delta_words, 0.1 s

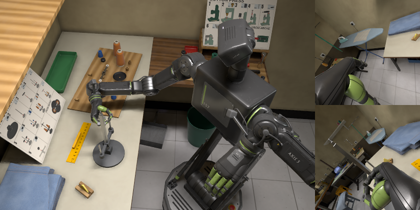R -201 1128 873, 83 15 -54, -55 6 -83, 0, tips 18 36 106, 19 54 108, 7 45 63, -11 42 56, -22 42 51. L 220 864 457, 0 100 1, 80 0 60, 96, tips 15 12 123, 21 -106 124, 4 -106 125, -13 -107 122, -28 -104 102. Base. Camera 1311, 2 75 66, 100 -2 0

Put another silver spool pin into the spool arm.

R down 2 away 1 tipnear 1 open 1t501505497i501495497m500500500r500500500l500500500 L right 0 B500500500
